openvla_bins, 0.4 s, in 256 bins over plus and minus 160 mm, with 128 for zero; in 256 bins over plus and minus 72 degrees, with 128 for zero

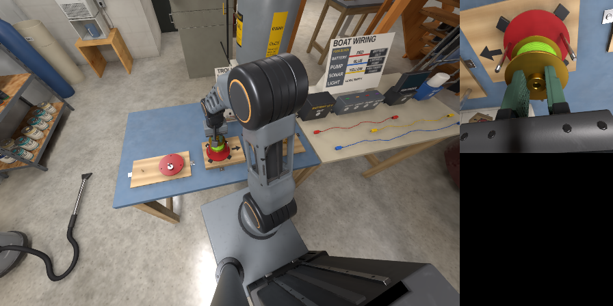R -61 -68 713, 0 54 84, -97 19 -12, 23. Base. Head -22 58. Camera 1536, 0 -53 -85

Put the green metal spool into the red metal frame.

128 141 150 128 128 128 0 128 128 128 128 128
